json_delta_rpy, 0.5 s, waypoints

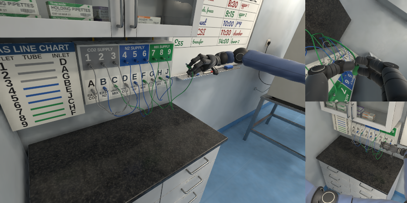R 800 -412 416, 22 96 -15, -49 25 84, 3, tips 0 -15 157, 15 7 160, -15 14 160. Base. Camera 367 320 644, 60 -64 -47, -70 -71 7

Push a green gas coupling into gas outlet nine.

{"arm": {"position": {"x": 112.5, "y": -49.0, "z": 13.6}, "rotation": {"roll": 15.0, "pitch": 22.1, "yaw": 0.2}, "grip": 0.00, "thumb": {"thumb_x": 0.0, "thumb_y": 16.2, "thumb_z": -9.6}, "index": {"index_x": 0.0, "index_y": -15.1, "index_z": -9.4}, "middle": {"middle_x": 0.0, "middle_y": -15.1, "middle_z": -8.5}}}
